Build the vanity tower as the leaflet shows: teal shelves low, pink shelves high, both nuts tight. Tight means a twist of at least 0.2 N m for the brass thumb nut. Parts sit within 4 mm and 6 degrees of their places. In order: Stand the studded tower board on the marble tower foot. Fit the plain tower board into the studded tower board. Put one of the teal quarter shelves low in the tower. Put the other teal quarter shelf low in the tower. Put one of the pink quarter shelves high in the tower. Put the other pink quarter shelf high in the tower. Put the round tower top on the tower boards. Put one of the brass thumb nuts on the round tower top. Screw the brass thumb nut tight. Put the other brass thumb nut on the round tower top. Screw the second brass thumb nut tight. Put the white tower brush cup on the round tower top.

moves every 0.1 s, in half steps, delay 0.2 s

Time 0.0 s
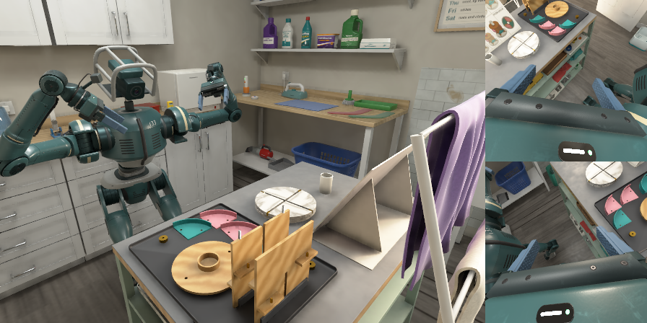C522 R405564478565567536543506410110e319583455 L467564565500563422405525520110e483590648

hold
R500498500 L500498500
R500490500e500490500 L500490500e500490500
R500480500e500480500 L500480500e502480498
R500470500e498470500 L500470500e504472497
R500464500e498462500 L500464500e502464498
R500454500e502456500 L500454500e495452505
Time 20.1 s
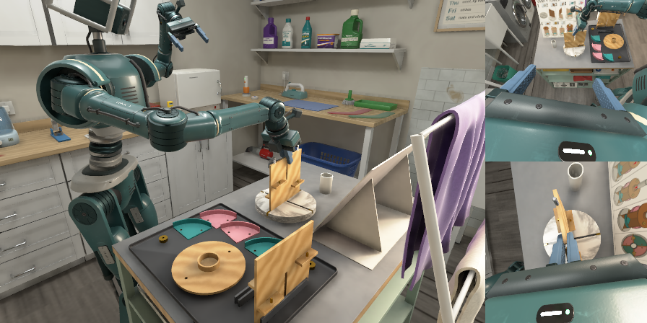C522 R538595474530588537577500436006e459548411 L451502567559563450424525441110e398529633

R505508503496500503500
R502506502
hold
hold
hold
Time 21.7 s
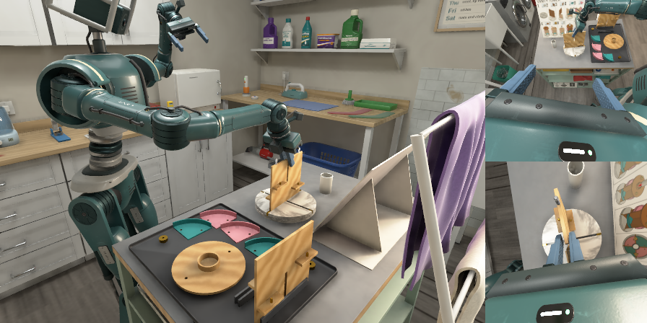C522 R538596475529589535577500436013e460548414 L451502567559563450424525441110e398529633

R483448479
R480444463496502499500
R481448447489504496521e480464453
R482456420480506490500
R483464397471508486500
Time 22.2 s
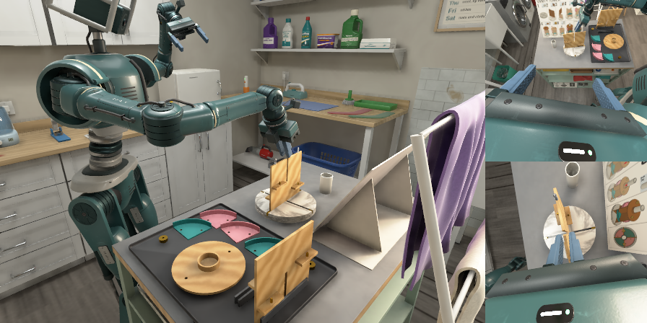C522 R534584467531590531576496435015e457541405 L451502567559563450424525441110e398529633

R484472383466512482500
R485474377466512482500
R483480375469510486500
R481486375474508491500
R481492377481508496500
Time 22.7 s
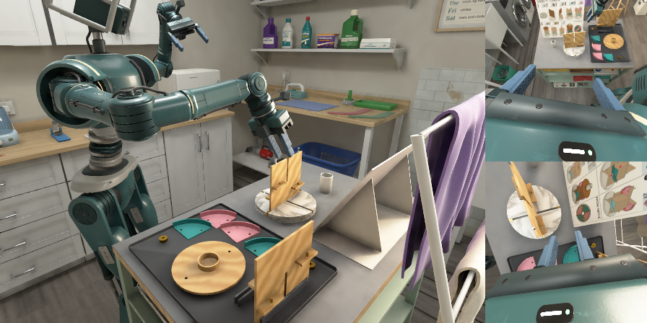C522 R530576437545589502567467434034e446534389 L451502567559563450424525441110e398529633

R480496380486506501500
R479500378488506502500
R479500378490506502500
R478504380495504503500
R478510384503502505500e448496468
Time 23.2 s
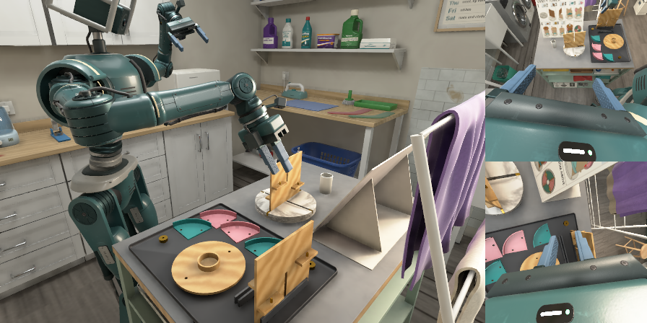C522 R524575405546588487563458435034e432534377 L451502567559563450424525441110e398529633

R477520388518498509500
R478526392533496510500
R477532397543494512500
R480534404548492513500
R486538421541492510500
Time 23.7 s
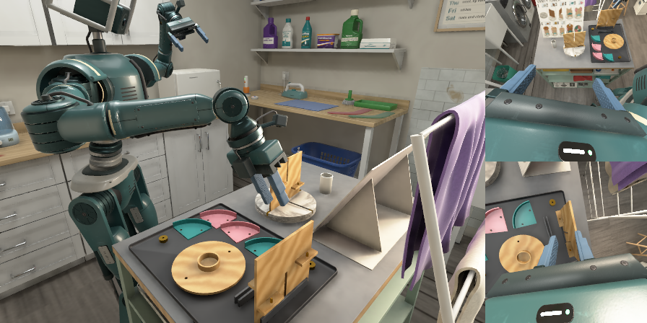C522 R518581376539592507567477430034e422535371 L451502567559563450424525441110e398529633

R492540442532494508500
R498534468519496504500
R502524491509498502500
R504512499
R502504500
